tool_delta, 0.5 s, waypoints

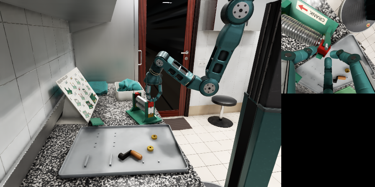R 65 357 918, -4 100 -5, 46 -2 -89, 25, tips 0 -38 152, 12 7 152, -8 5 151. Base. Camera 1358, 0 33 94, 100 -1 0

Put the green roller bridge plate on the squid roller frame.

R460504463499483515506t500496501i500500501m496502501 B500500500
